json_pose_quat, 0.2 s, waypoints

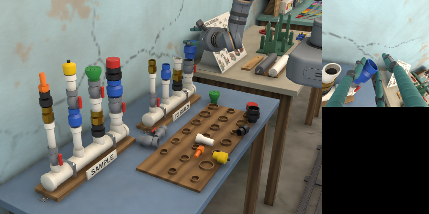R 654 -217 1076, 82 -53 -20, 8 -24 97, 59. Base. Camera -55 1245 1504, 46 -78 -43, -86 -51 0
{"arm": {"position": [0.654, -0.217, 1.076], "rotation": [0.529, 0.707, 0.316, 0.346], "gripper": 0.059}, "base": [0.000, 0.000, 0.000]}

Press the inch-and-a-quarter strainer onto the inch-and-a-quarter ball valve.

{"arm": {"position": [0.664, -0.223, 1.078], "rotation": [0.607, 0.618, 0.344, 0.361], "gripper": 0.054}, "base": [0.000, -0.001, 0.000]}
